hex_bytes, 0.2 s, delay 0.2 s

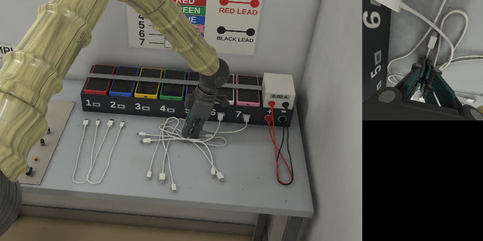R 59 952 1086, -25 97 0, -2 0 -100, 2. Base. Camera 974, 2 64 77, 100 -3 0

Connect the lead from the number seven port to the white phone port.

7CF7ED81D80480C824FFC800800800
